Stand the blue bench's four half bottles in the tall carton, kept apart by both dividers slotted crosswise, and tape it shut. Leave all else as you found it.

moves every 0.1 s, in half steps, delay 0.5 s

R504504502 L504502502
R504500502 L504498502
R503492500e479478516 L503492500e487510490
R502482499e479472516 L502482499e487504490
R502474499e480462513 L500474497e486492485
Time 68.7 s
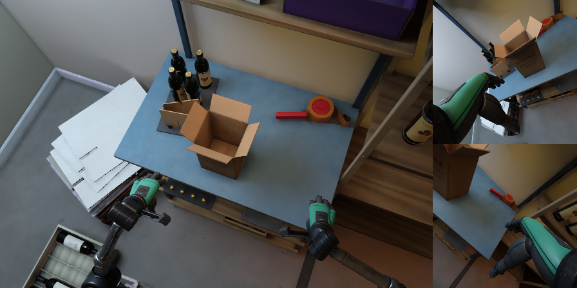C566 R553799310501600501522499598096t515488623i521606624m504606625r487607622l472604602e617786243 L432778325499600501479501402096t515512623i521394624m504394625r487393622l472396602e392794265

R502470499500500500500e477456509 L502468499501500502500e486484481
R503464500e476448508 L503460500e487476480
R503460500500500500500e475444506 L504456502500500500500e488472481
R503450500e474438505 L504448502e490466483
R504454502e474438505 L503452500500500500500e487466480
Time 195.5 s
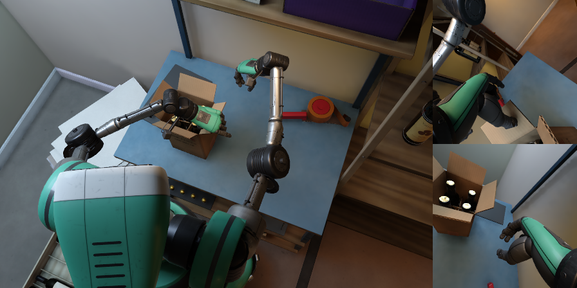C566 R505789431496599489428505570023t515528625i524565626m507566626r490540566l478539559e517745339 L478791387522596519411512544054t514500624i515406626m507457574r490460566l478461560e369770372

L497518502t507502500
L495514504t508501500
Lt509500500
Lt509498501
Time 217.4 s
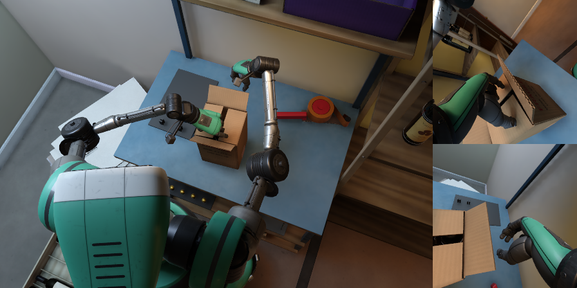C566 R501792434497599490440506580023t515528625i523565626m506566626r490540566l478539559e517750338 L475797389510596526408500538051t512499625i515409626m507456572r491460564l479461558e368764375

Lt503499500i500495499r500499498l500499499
Lt503500501i500494500m500499500r500498500
R500498497 Lt503501500i500494500m500500502r500499502l500500502
R498494484497496500500 Lm500500504r500500503l500500503
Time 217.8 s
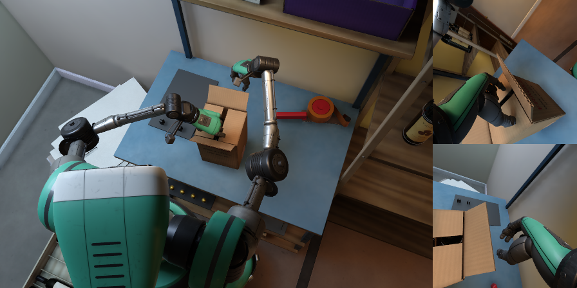C566 R501793434497599490440506580023t515528625i523565626m506566626r490540566l478539559e517749338 L475797389510596526408499538045t512496625i515416627m507456568r491460561l479461555e367764375

R497490472496492501500 Lt503501500i500496500r500500503
R495484469494488502500 Lm500500503l500500502
R492480469495486504500 Lt503501500m500500502r500500502
R489480471494486505500 Lm500500502l501501502
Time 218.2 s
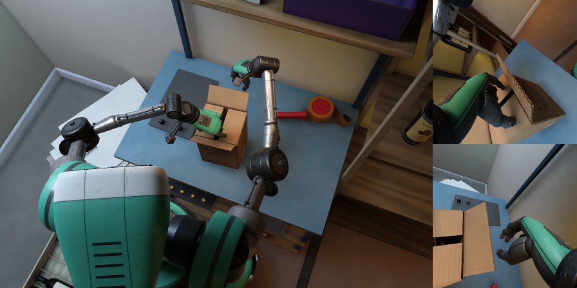C566 R501792434497599490440506580023t515528625i523565626m506566626r490540566l478539559e517749338 L475797389510596526408499538049t512498625i515412626m507456566r490459559l479460553e368764375

R489482471494486505500
R490482473495484504500 Lm500500501r500500501
R489488471496482505500t501499500
R487492470495480506500t502499499 Lm500500501
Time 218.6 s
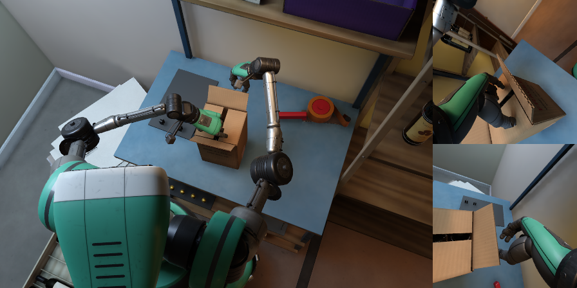C566 R500790428497599487435508576022t515528625i523565626m506566626r490540566l478539559e520751336 L475797389510596526408500538051t512498624i514409626m507456570r490459562l478460556e368764375

R485496466492480506500e506500495
R487502465490482507500
R487508462490484507500t502498500 Lt503501500
R487520462489488506500t503498501
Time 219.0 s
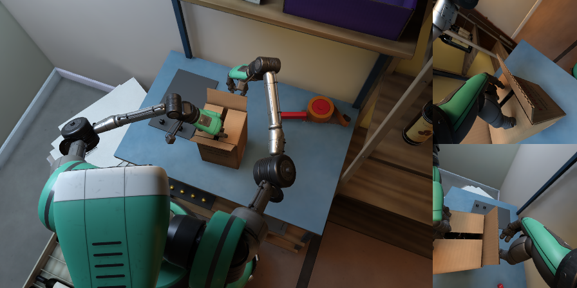C566 R497786422496599483427508568022t514529625i523565626m506566626r490540566l478539559e522752335 L475797389510596526408500538051t512498624i514409626m507456572r490459564l479461558e368764375

R488530464489492506500 Lr500500501
R491540472491496504500 Lt503501501
R495546476492498503500 L496506501498498501500
R495544484494500502500t501498501 L496486498497496502500t504503501i501496500m500500501l500500501
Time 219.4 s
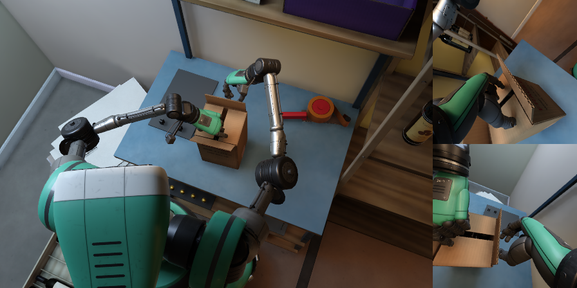C566 R494786415494597478418508557022t514529623i523565626m506566626r490540566l478539559e523753334 L475797389510596526408500538051t512498624i514409626m507456573r490459564l479461558e368764375

R497538490 L495462494494494502500t503506500i501494499
R500526493t499500500i500501499 L496432488493494500500t501506500i501494500r500500501l500500501
R504514495t499501500 L494418482494492502500m500500501
R512490499502500499500m501502502 L489422466494492502500
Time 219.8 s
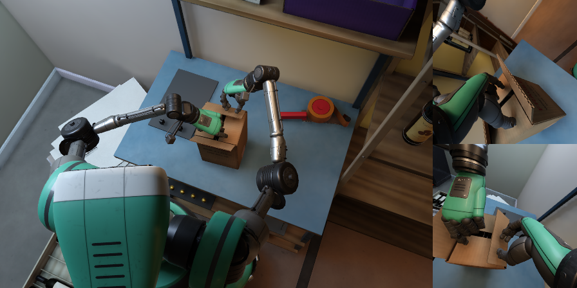C566 R492791408492595471415508552022t516528624i523565626m506566626r490540566l478539559e524757331 L475797389510596526408500538051t512498624i514409626m507456573r490459565l479461558e368764375

R520466503508500497500 L485438446494492502500
R526442505514502495500t499501500i500500501m501501502 L478462429494494502500
R532428503518502494500m500501500 L475484419494494502500
R539428489521506494500m500500499 L472502416
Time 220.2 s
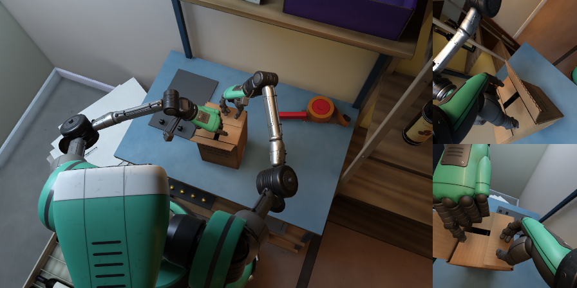C566 R491796406491595470415508552023t516527625i523565625m506564624r490540566l478539559e524761329 L474788387509597523406500534062t515505625i515401626m507456574r490459566l479461559e368762376

R547438470522512499500 L476518421497498502500
R558458444522520503500m500499500 L484548442497498502500
R558476434519522506500e564528402 L493564468
R537492453511516504500 L499546486e483512488
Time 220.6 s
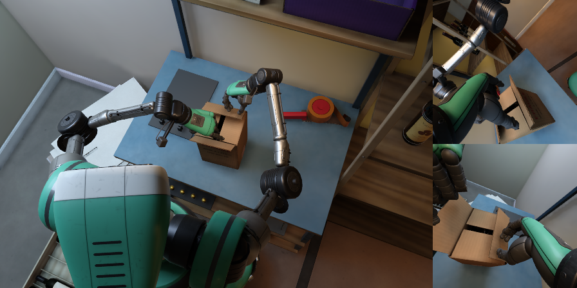C566 R495788407493597477415506552023t515528625i523566625m507566626r490540566l478539559e526759328 L471777375506598519404501529062t515506625i515402626m507456574r490459566l479461559e367759378

hold
hold
hold
hold
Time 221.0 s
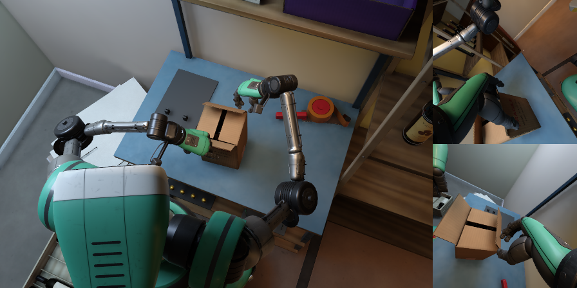C566 R506777400492599493421498561023t515528625i523566626m507566625r490540566l478539559e537761318 L466783361505598517404500527062t515506625i515402626m507456574r490459566l479461559e363761375

L502500499
R502500496
R502500496
hold
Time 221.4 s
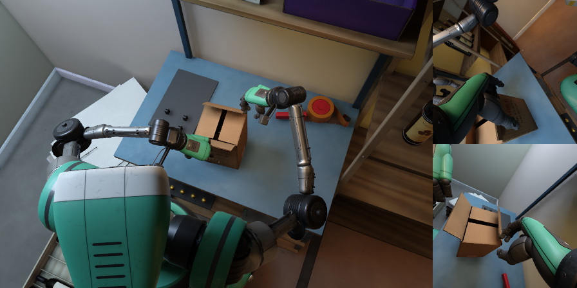C566 R508776396490599497424495565022t515528625i523566626m507566626r490540566l478539559e542763309 L466787360505598517404500527062t515506625i515402626m507456574r490459566l479461559e361763374

hold
R504498495500502500500 L501502502
R525496467507512502500 L504520509
R550494433515522506500 L508534517
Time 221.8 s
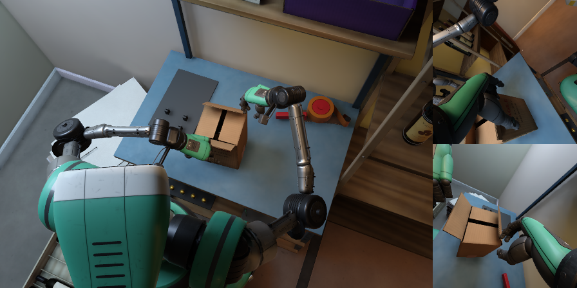C566 R509776396490599497424495565022t515528625i523566626m507566626r490540566l478539559e542763309 L466787360505598517404500527062t515506625i515402626m507456574r490459566l479461559e362763374

R563494413520526510500 L511518524502500499500
R565492410520528510500 L514490532
R561492415519528508500 L513474538
R558494420518526507500e506488361 L511474539502500499500
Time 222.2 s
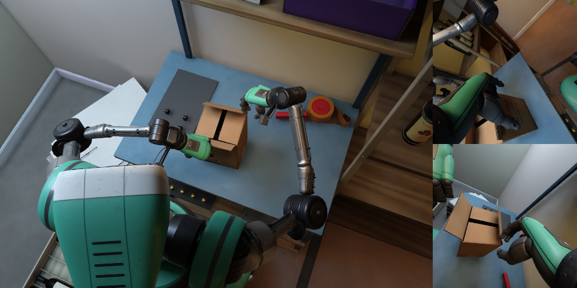C566 R509776395490599497425494566022t515528625i523566626m507566626r490540566l478539559e542763308 L466787361505598517404500527062t515506625i515402626m507456574r490459566l479461559e362763374

R554494425516524508500e487500375 L512476543
R551496427514524509500e466520393 L513480545503500498500
R543496441512520506500 L515486551506498498500t500496501i500502500
R534498455508514504500 L517498560509498498500t500486502i500511502m500500497r500500497l500500498
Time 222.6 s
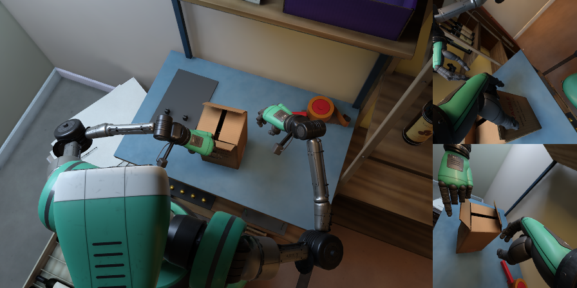C566 R522774378485598514440480577022t515528625i523566626m507566626r490540566l478539559e550765283 L469789367506598518404501527062t515506625i515402626m507456574r490459566l479461559e362764373

R521502477504508502500 L518510561509500498500t500477502i500520502
R508504494 L516522558509500498500t500479501i499519501m500500497l501500497
L511534544506500498500t500488500i499510500m500500497r499500497
R500500503 L508544531506498498500t499498500i499500499m500500497l501499497
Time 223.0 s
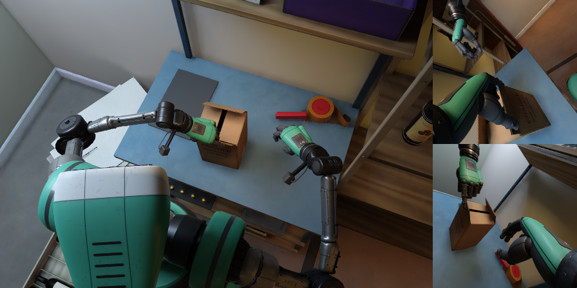C566 R532773364483594529455467583022t515528625i523566626m507566626r490540566l478539559e548766256 L472785375507598519404501528062t515506625i516402626m507456574r490459566l479461559e365761376

L505548516t499507500i499491499m500500497r500500497
L504546505t499512499i499485498m500500497r500500497l500500498
L503534500t500514499i499483498m500500497l500500498
Lt500494498i499496497m500500506r500500505l500501504
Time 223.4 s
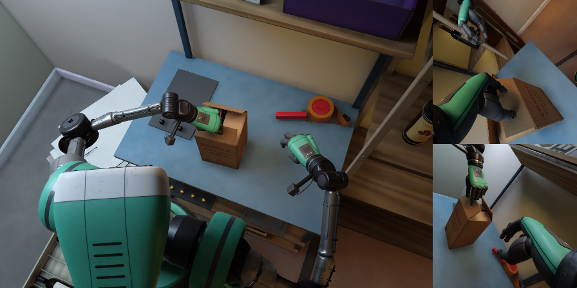C566 R536772359484593533460464584022t515528625i523566626m507566626r490540566l478539559e542770250 L475787387508597525404501528029t516484627i517424629m507456571r491459563l479461557e368761377

L498490497497496500500t501495498i500495495
L492464499494492499500t501501497i500491493r500500505
L486432501490484500500t501512498i501484495m500500502l500500502
L481410504487478500500t500521499i500485501r500500502
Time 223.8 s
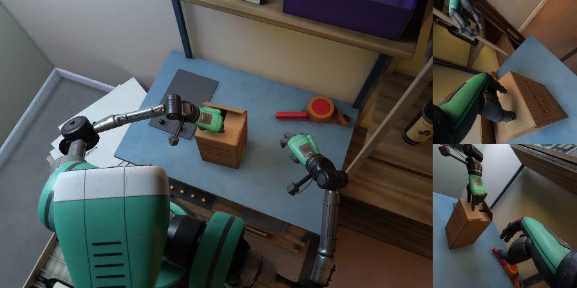C566 R536772359484593532460464584022t515528625i523566626m507566626r490540566l478539559e543770250 L476795390508596527404501527037t515491626i515422629m507456567r490459559l479460554e368763376

L478406511486472498500t500519499i501486501r500500501l500500501
L478416521486468498500
L479440536489466498500t500506499
L481468549492466499500t500502500
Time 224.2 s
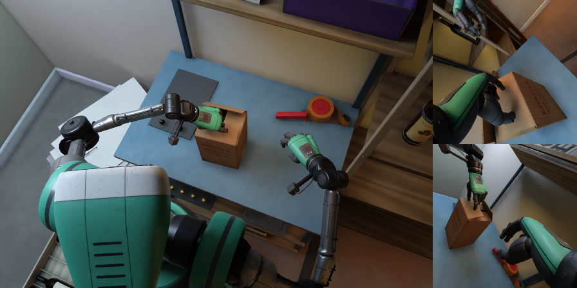C566 R536772359484593532460464584022t515528625i523566626m507566626r490540566l478539559e543770250 L475791390508597525403502523041t515490624i515411623m507456573r490460565l479461558e367763376

L483486558492464499500e494484505
L484492559493464500500
L489494543496474501500
hold
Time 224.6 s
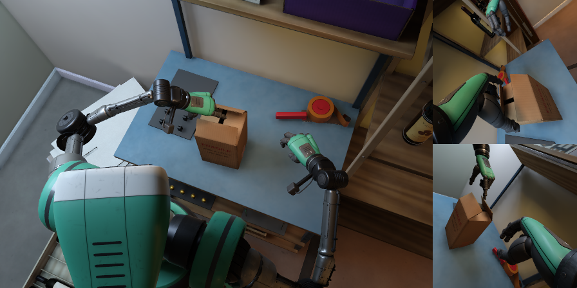C566 R536772359484593532460464584022t515528625i523566626m507566626r490540566l478539559e543770250 L471773393505599517400505502071t515511623i516394624m507456574r490460566l479461559e367757379

L498498501
hold
hold
hold
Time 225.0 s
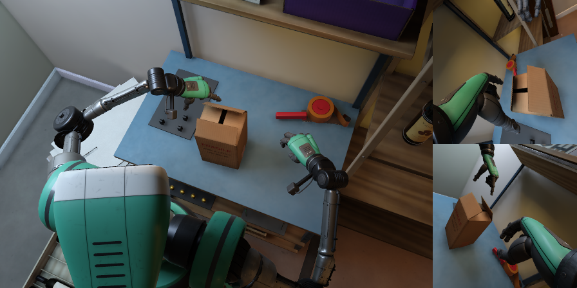C566 R536772360484593532460464584022t515528625i523566626m507566626r490540566l478539559e543770250 L467770405502599512403504476072t515512623i516394623m507456574r490460566l479461559e366754380

hold
R498500501 L500502500
hold
hold
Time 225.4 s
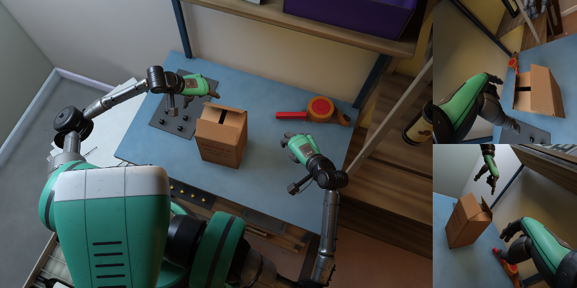C566 R536772359484593532460464584022t515528625i523566626m507566626r490540566l478539559e543770250 L467769405501599511403504474072t515512623i516394623m507456574r490460566l479461559e366754380

hold
L493496525497486500500
L487492550494470499500
L483492560493462498500
L483492560493462498500
L483492560493464498500
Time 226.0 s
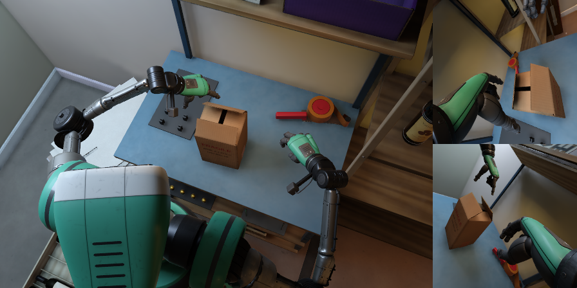C566 R536773360484593532460464584022t515528625i523566626m507566626r490540566l478539559e543770250 L467770405501599511403504474072t515512623i516394623m507456574r490460566l479461559e366754380

L483492560494464499500
L484496559494464499500
L486500558493462498500
L487506557495462496500
